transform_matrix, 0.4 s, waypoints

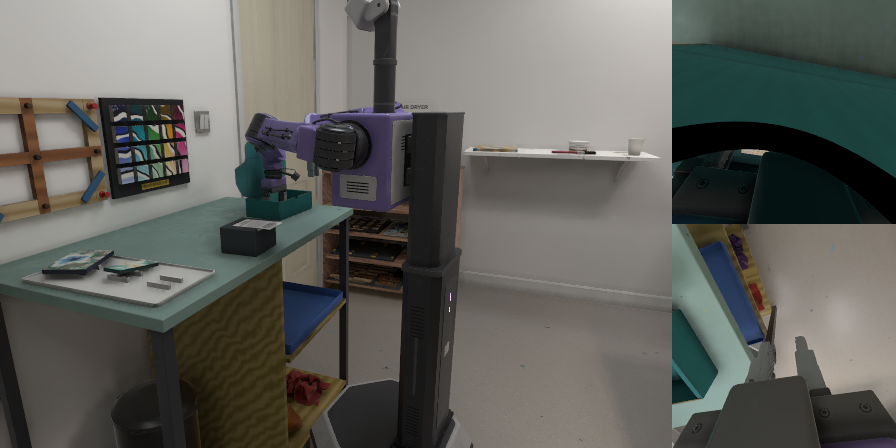R 557 -420 112, 0 -1 -100, 0 -100 1, 27. L 529 -107 16, 0 0 -100, 5 -100 0, 89. Base. Camera -458 1162 383, 48 -84 -26, -87 -50 0
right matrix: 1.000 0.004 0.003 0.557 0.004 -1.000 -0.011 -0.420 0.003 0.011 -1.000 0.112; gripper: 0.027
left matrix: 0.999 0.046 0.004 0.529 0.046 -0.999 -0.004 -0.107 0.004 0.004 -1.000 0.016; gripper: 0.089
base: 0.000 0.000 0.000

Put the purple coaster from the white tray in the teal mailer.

left matrix: 0.999 0.045 0.004 0.529 0.045 -0.999 -0.003 -0.106 0.004 0.003 -1.000 0.015; gripper: 0.094
